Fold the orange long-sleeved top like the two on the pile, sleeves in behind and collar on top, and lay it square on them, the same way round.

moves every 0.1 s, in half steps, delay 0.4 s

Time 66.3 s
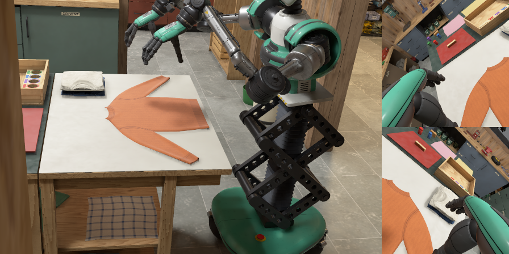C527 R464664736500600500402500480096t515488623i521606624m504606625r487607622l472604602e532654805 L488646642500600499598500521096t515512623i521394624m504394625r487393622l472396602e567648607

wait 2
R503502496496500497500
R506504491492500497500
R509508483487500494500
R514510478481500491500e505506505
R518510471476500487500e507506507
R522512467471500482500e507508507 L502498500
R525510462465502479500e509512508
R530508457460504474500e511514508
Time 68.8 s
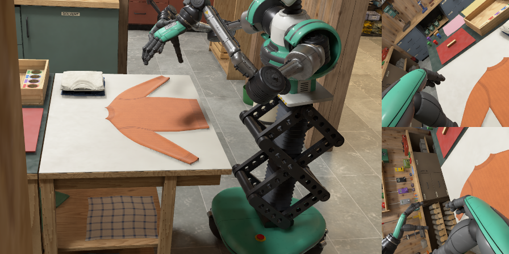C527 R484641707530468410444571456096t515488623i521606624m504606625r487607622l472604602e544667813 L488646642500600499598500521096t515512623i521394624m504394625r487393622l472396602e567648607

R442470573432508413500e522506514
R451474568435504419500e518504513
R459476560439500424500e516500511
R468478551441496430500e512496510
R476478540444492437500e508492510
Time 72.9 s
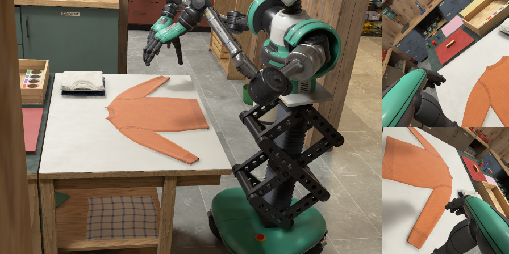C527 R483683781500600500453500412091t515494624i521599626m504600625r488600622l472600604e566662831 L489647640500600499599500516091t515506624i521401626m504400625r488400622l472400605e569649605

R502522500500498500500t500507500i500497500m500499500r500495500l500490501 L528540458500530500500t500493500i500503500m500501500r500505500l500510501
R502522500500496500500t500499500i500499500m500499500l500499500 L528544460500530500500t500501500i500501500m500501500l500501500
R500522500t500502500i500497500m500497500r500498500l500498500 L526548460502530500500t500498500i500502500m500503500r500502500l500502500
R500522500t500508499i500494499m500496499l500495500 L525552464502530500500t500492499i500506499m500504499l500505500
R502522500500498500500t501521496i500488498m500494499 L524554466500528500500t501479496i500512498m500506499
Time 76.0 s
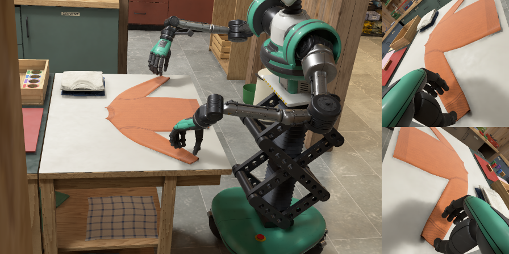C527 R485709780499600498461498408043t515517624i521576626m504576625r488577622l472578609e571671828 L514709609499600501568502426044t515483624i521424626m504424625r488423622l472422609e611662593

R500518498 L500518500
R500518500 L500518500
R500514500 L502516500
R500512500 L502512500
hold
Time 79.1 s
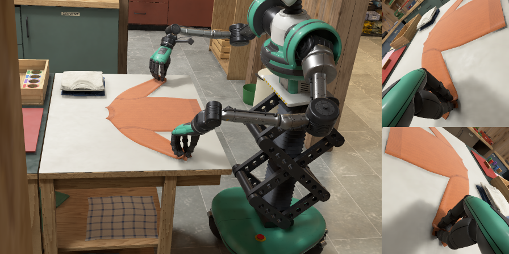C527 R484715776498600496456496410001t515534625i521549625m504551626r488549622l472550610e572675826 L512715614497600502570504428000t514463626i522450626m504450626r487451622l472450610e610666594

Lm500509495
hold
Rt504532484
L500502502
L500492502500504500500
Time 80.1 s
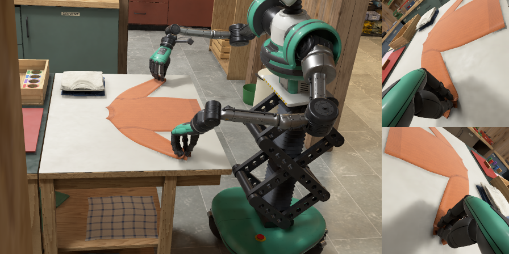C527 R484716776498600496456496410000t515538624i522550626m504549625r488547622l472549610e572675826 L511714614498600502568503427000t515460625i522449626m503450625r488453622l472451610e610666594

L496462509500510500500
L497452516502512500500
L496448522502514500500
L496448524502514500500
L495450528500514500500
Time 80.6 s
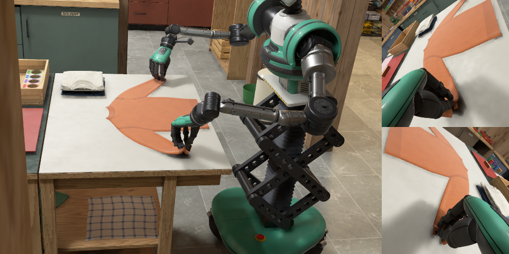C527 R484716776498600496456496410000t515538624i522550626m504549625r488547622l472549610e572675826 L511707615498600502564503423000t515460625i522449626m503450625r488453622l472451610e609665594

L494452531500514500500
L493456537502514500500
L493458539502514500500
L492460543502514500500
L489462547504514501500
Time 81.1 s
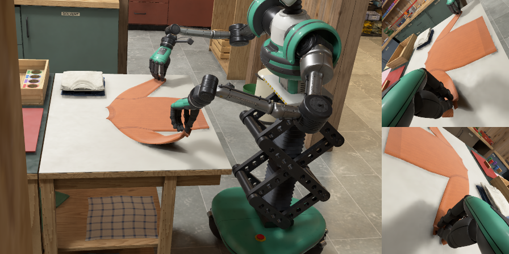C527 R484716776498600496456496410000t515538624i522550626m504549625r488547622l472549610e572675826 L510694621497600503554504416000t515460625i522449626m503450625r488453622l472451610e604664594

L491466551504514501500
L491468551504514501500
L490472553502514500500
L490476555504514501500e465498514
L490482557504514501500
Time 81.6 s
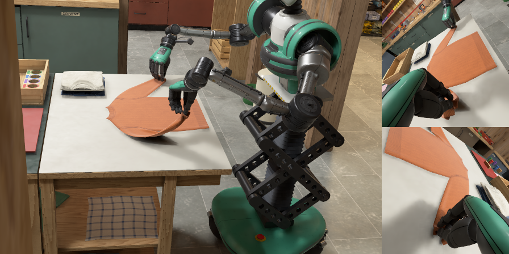C527 R484716776498600496456496410000t515538624i522550626m504549625r488547622l472549610e572675826 L508684632497600506543507410000t515460625i523449626m503450625r488453622l472451610e596664596

L490484557504514501500
L489488559504514501500
L490492555504514503500
L494496535
hold
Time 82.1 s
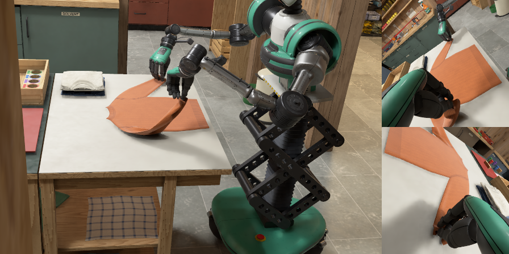C527 R484716776498600496456496410000t515538624i522550626m504549625r488547622l472549610e572675826 L506678646497600509531509406000t515460625i523449626m503450625r488453622l472451610e586664600

hold
hold
hold
hold
hold
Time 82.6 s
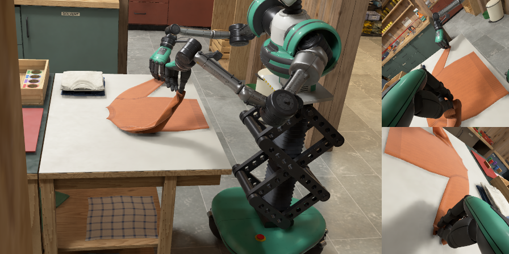C527 R484716776498600496456496410000t515538624i522550626m504549625r488547622l472549610e572675826 L504676655497599511524511404000t515460625i523449626m503450625r488453622l472451610e580666604

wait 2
L495500526502506500500
L491502549504512501500
L487506561504516501500
L487508559504514501500
L489514559506514501500
L490518557506514501500
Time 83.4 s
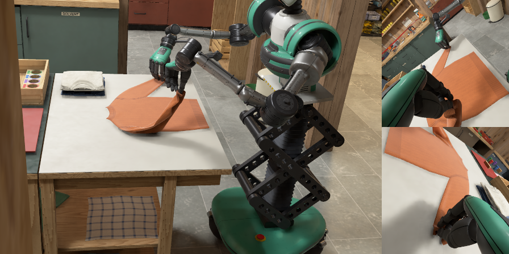C527 R484716776498600496456496410000t515538624i522550626m504549625r488547622l472549610e572675826 L504676656497599511523512403000t515460625i523449626m503450625r488453622l472451610e579666605

L490522553506514501500
L491524551506514501500
L491530549506514501500
L491532547506514501500
L492536543506514499500
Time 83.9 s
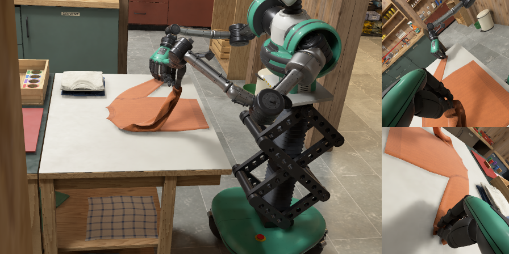C527 R484716776498600496456496410000t515538624i522550626m504549625r488547622l472549610e572675826 L501679672499599516510516402000t515460624i523448626m503450625r488453622l472451610e571669613

L493540541506514499500
L493542537506514499500
L494544533506514501500
L493546529508512501500t504467483
L493548525508512499500
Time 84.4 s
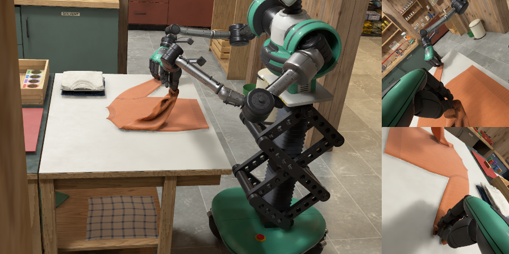C527 R484716776498600496456496410000t515538624i522550626m504549625r488547622l472549610e572675826 L498687684501598521497521402000t515459624i523448626m503450625r488453622l472451610e566672621

L497542518506512499500
L498534512504510499500
L499530508504508501500
L499532508504508501500
L497532506504508499500
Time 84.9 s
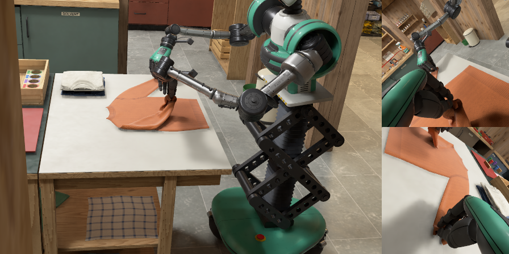C527 R484716776498600496456496410000t515538624i522550626m504549625r488547622l472549610e572675826 L497699693504596527486528405000t515459624i523448626m503450625r488453622l472451610e563676629

L497530506504508499500
L497530504504508499500
L500530502502506498500
L500518500502504500500
hold
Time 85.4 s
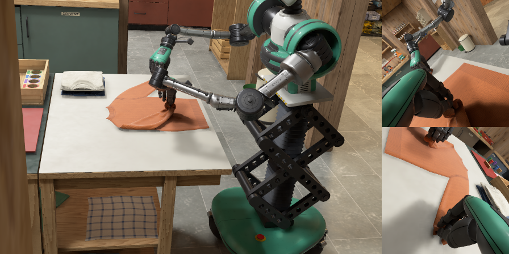C527 R484716776498600496456496410000t515538624i522550626m504549625r488547622l472549610e572675826 L496708696507595531478532408000t515459624i523448626m503450625r488453622l472451610e562677634

hold
L500500500
Lt504468484
L500500502t502479490i497511495m501501498r499494501l499495500
L501498504t500502498i499491500m501486500r499485501l498482501
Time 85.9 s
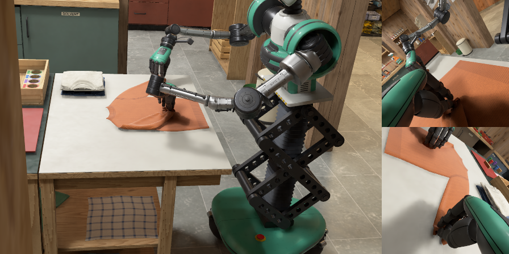C527 R484716776498600496456496410000t515538624i522550626m504549625r488547622l472549610e572675826 L496713696509594533474534410000t515459624i523448626m503450625r488453622l472451610e561678637

L501498506t500518500i499482500m501482500r499477500l499474500
L501498506t500523501i500483500m501485500r500484499l501482499
L501498506i500486499m500488500r501492499
L501496506t500509500i500494499r501495499l501497499
L501498506t500505500
L501498506r500497500
L503498507
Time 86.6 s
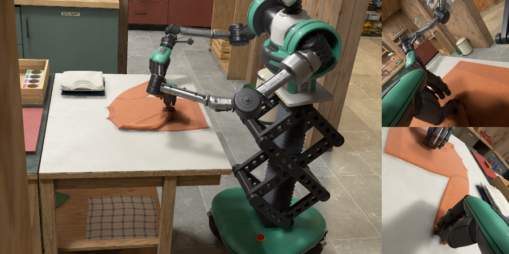C527 R484716776498600496456496410000t515538624i522550626m504549625r488547622l472549610e572675826 L497713697509594533474534410025t515472624i521433626m504434625r486432622l471428610e561678637

L503498507
hold
hold
Lt500499500
hold
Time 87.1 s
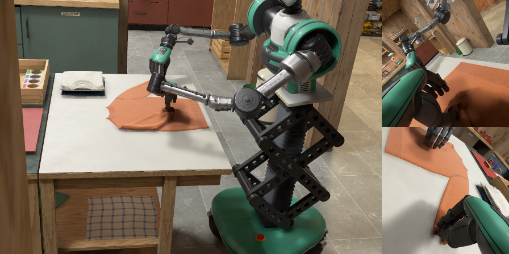C527 R484716776498600496456496410000t515538624i522550626m504549625r488547622l472549610e572675826 L497712699509594533474534410040t515481624i521427625m504427625r487427621l472425609e561678637

R502502500 L500496500t501502500i500497500m500497500r500497500l500497500
R502492500502496500500 L500482500e495490493
R500480500500494500500 L498464500e494486489
R500472498500492500500 L498448500t499500500r500499500
R500472498500494500500 L500442498
R501472496500494500500 L499446494496494499500
R501472494500492500500 L497458485494490499500
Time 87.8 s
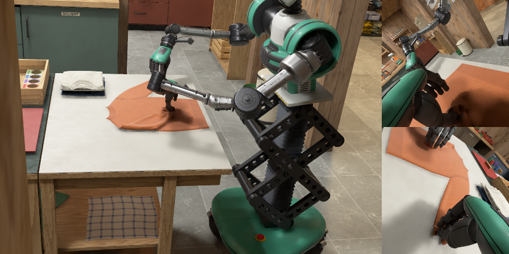C527 R484715776498600497457496410000t515538624i522550626m504549625r488547622l472549610e572674826 L497710699509594533474534410044t516483624i521424625m504424625r487424622l472422609e561678637

R502462490500490500500 L491464470492486501500
R503452484500488500500 L486466455489486502500
R504446480498486500500 L482468442489486502500
R504446476498486500500 L480472433492486501500
R505448472498486500500 L477476425492486501500
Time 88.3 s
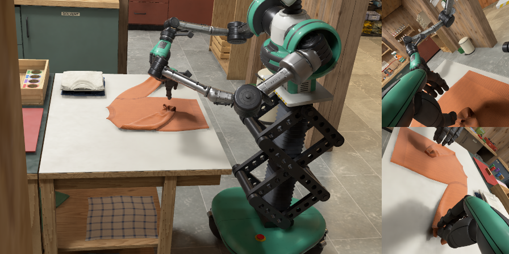C527 R484707775498600497463496407000t515538624i522550626m504549625r488547622l472549610e569672827 L496697697508595530478531407044t515483624i521424625m504424625r487424622l472422609e560674634

R504450466498486500500 L476478418490484500500
R505454462498486500500 L477484415490484500500
R507456461498486500500 L476486416489486502500
R508458457498486500500 L476490420489486502500
R506460454498486500500 L479492425489486502500e502472476
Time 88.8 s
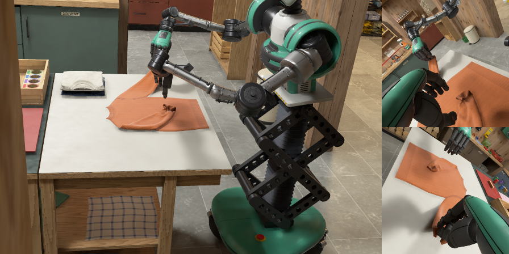C527 R485694769499600495475495403000t515538624i522550626m504549625r488547622l472549610e564670826 L491690680503597523491523403044t515483624i521424625m504424625r487424622l472422609e561670626

R507464452498486500500 L483496428488484500500
R507468448496486501500 L482498430488482498500
R510472445496486501500 L483500434488482498500
R510476445496486499500 L485500436488482500500
R508478443496486499500 L486500441488484500500
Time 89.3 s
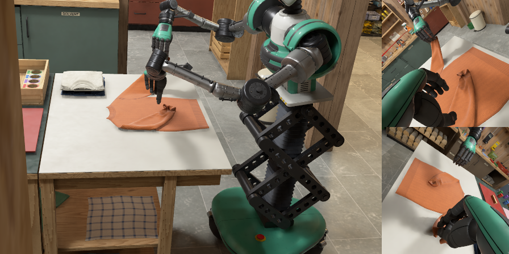C527 R487683758500600494487494401000t515538624i522550626m504549625r488547622l472549610e555669821 L485687659500599514504514401044t515483624i521424625m504424625r487424622l472422609e562664620

R508482443496486499500 L487500449490486498500
R509488441496486501500 L491500460492488499500
R508492445496486501500 L493498470494492501500
R506496465 L497498483496496501500
hold
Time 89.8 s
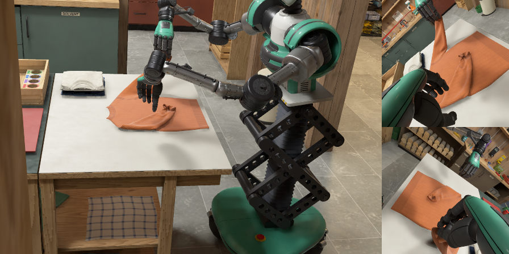C527 R489677743500600491500491400000t515538624i522550626m504549625r488547622l472549610e547670814 L481687642500600504519504402044t515483624i521424625m504424625r487424622l472422609e563659615

R502498500498500500500
hold
hold
hold
hold
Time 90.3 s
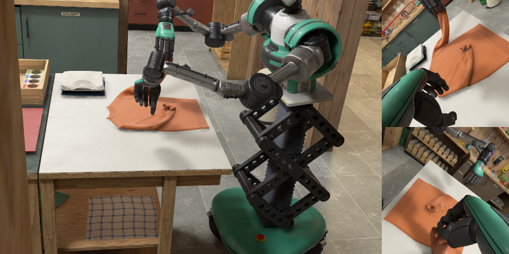C527 R491675734501599489508489401000t515538624i522550626m504549625r488547622l472549610e542671807 L480687636500600500524500403044t515483624i521424625m504424625r487424622l472422609e563657615

R500500500
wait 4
R508500479498492500500
R514504458494484499500
R516508446492482499500
R516510448490482498500
R517514450490482498500
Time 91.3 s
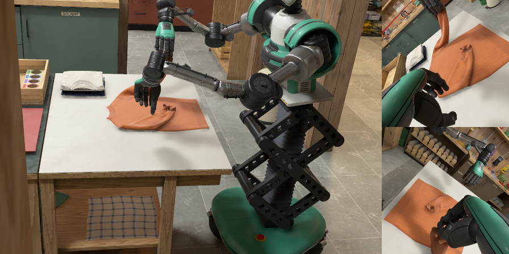C527 R491675734501599488508488401000t515538624i522550626m504549625r488547622l472549610e542671807 L480687637500600500524500403044t515483624i521424625m504424625r487424622l472422609e563657615

R517518452490482498500
R516522454490482498500
R514526454492480499500
R514530456492480497500
R513534460491482496500
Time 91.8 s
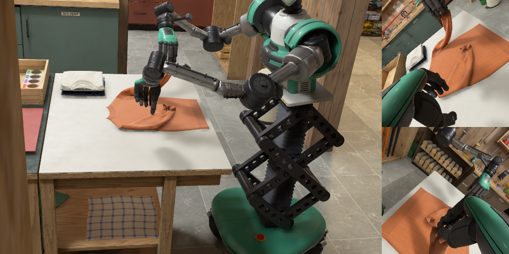C527 R495678722504598482522482404000t515538624i523550626m504549625r488547622l472549610e539674799 L480687637500600500524500403044t515483624i521424625m504424625r487424622l472422609e563657615

R513538464491482496500
R514540466492482497500
R512542468492482497500
R511544472492482497500
R511546475492482497500
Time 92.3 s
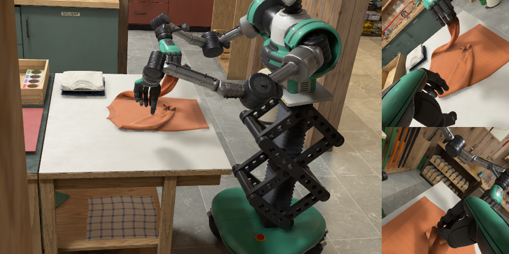C527 R498685710510597476537474411000t515538624i523550626m504549625r488547622l472549610e538678791 L480687637500600500524500403044t515483624i521424625m504424625r487424622l472422609e563657615

R512546478492482497500
R509542483494484497500
R506534489494488497500
R505530493496490497500
R505530495496490497500
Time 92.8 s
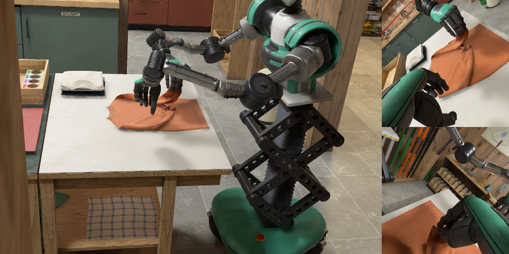C527 R502696702518594472550467420000t515538624i523550626m504549625r488547622l472549610e539682783 L480687637500600500524500403044t515483624i521424625m504424625r487424622l472422609e563657615

R505530497496490497500
R505530497496490497500
R504530499496490497500
R502528498496490497500
R502518498498492498500
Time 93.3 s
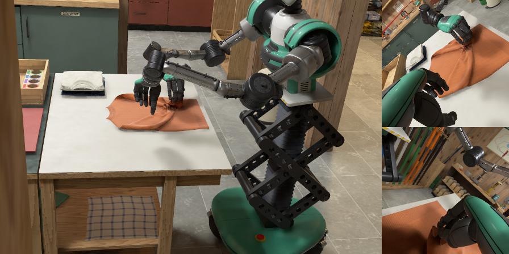C527 R504706699524592470558462428000t515538624i523550626m504549625r488547622l472549610e539684778 L480687637500600500524500403044t515483624i521424625m504424625r487424622l472422609e563657615

R502506500
R500500502500500500500
hold
R500498500t504531485i496481491m501493496 L500500500
R502498498t502520492i497491496m500501499r499507501l499505501
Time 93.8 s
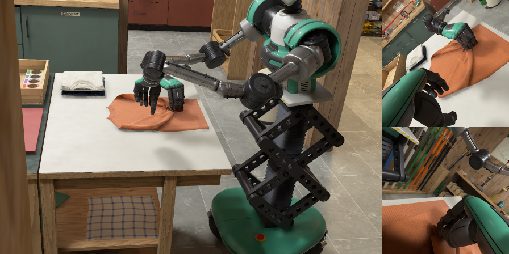C527 R505713698529591470563458435000t515538624i523550626m504549625r488547622l472549610e539684774 L480687637500600500524500403044t515483624i521424625m504424625r487424622l472422609e563657615

Rt500496499i499510500m500511500r499519501l498516501
R505498497t499479501i500523500m500523502r499525500l500528500
R505496495t500476501i500522499m500519500r500518500l501520499
R507496493t500483501i500517500m500513500r501508499l501509499
R510498492t500491500i499506500m500507500r501506499l501505499
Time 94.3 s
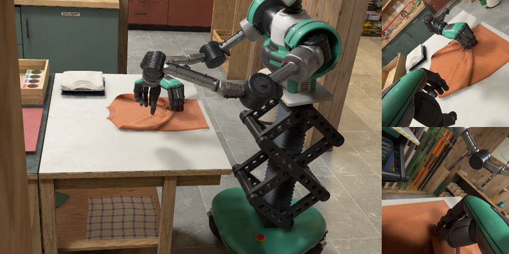C527 R505713698529591470563458435000t515539624i522551626m504550625r487549622l472550610e539684774 L480687637500600500524500403044t515483624i521424625m504424625r487424622l472422609e563657615

R512498490i500502500m500505500
R512498490t501496500
R512498490m500501500
R512498488
R512498488t501500500
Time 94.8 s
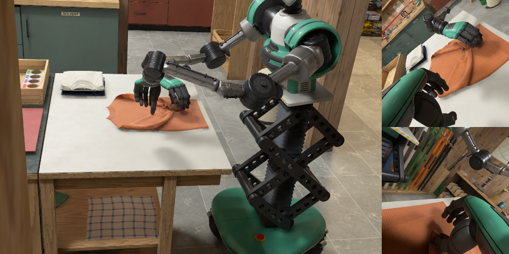C527 R506712697529591470563458435042t515518624i521576626m504574625r487574622l472575610e539684774 L480687637500600500524500403044t515483624i521424625m504424625r487424622l472422609e563657615

R512496488t500501500
R512496490t500502500
R512498490
R512498490t500502500
R512496490
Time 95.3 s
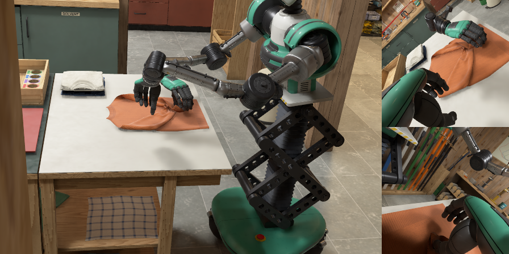C527 R509711694529591470563458435047t515514624i521576625m504577626r487577622l472578609e540686774 L480687637500600500524500403044t515483624i521424625m504424625r487424622l472422609e563657615

R510498492
R507500493
R507500493
R507496493
R509482494505506505500
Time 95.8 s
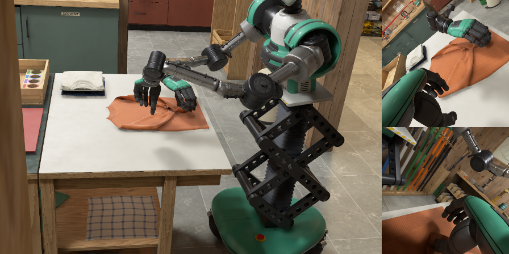C527 R512711691529591470563458435045t515516624i521576625m504576626r487577622l472578609e541687773 L480687637500600500524500403044t515483624i521424625m504424625r487424622l472422609e563657615

R509466494511514508500
R512460492514520511500e497496526
R512462488516522513500
R513468486516524511500
R515474482517526509500
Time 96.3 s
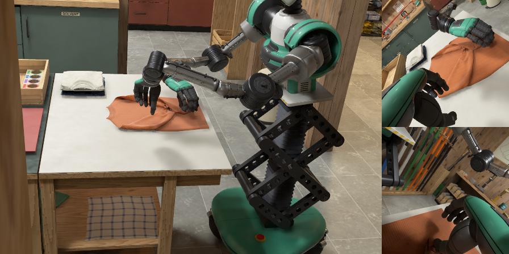C527 R514710689528591470562459433044t515517624i521576625m504576626r487577622l472578609e542687773 L480687637500600500524500403044t515483624i521424625m504424625r487424622l472422609e563657615

R516480479517528507500
R517482475517528507500
R518484471517528507500
R518486467515528507500
R519490465515526509500
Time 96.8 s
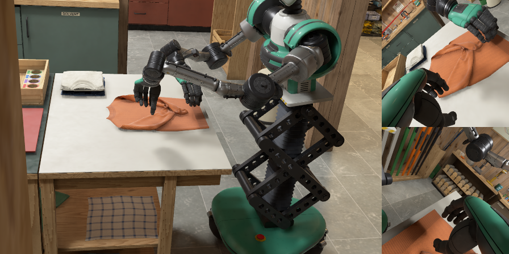C527 R517701686514597480550476417044t515517624i521576625m504576626r487577622l472578609e541686778 L480687637500600500524500403044t515483624i521424625m504424625r487424622l472422609e563657615

R519494465515526509500
R516494468513522506500
R510496477509516504500
R506498487506508503500
hold
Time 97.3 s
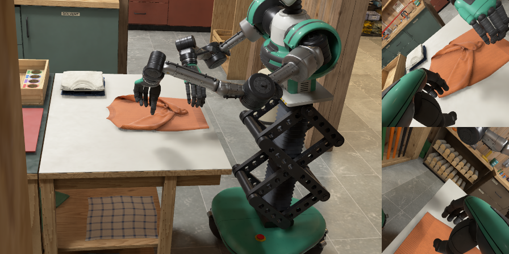C527 R521698679504600493529492405044t515517624i521576625m504576626r487577622l472578609e540685775 L480687637500600500524500403044t515483624i521424625m504424625r487424622l472422609e563657615

hold
hold
R502506498t500505500i500495500m500494500r500495500l500496500 L491502517t500495500i500505500m500504500r500505500l500505500
R503512494 L478508533504500503500
R503518492t500505500i500495500m500494500r500495500l500495500 L469514545506500503500i500504500m500504500
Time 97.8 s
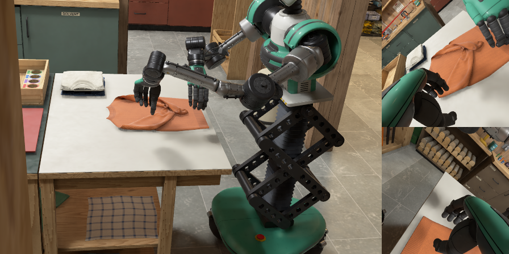C527 R523697674500600500517500401044t515517624i521576625m504576626r487577622l472578609e538684770 L480687637500600500524500403044t515483624i521424625m504424625r487424622l472422609e563657615

R504518491t499504500i500495500m500495500r500495500l500495500 L467518545505500505500t501494499i500503500m500501500
R504520491502500500500t499504500m500497500 L467524545505500505500t500499500i500501500m500501500
R504520489t500501500i500499500 L470528541505500505500t500496500i500503500m500501500
R504520489t501506499i500497499m500498499 L473532538505500505500t501491499i500506499m500503500
R504520491t500502500i500499500m500500499 L476534532507498505500t500501500i500499500m500501500
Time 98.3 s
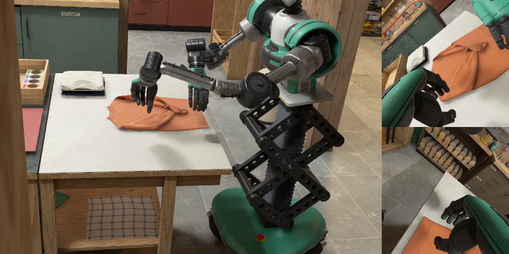C527 R523699673500600500517500401034t516521624i521571625m504570626r487572622l472574609e539684770 L476689642499600502524503403036t515479624i521428625m504428625r487428621l472427609e560657618

R504520491t500503500i500498500m500499500 L479536527507498505500
R504518491t500499500i500501500m500501500 L482536523505500505500
R504518491 L484540520503500505500m500499500
R504518491502500500500i500501500 L487544516
R503516492 L492540511
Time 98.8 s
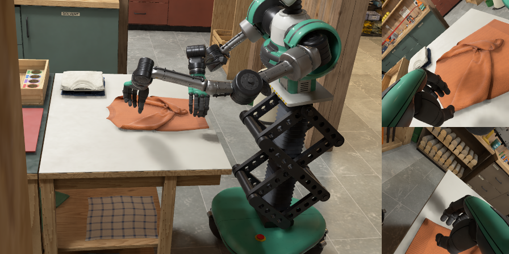C527 R524705671500600501517501401024t515527624i521567625m504567625r487568622l472571609e540686768 L468696652495600508524509403025t516471624i521433625m504430625r487428621l472427609e555659626

R503510494 L495532507
L498518502
R500502498
R500500500
hold
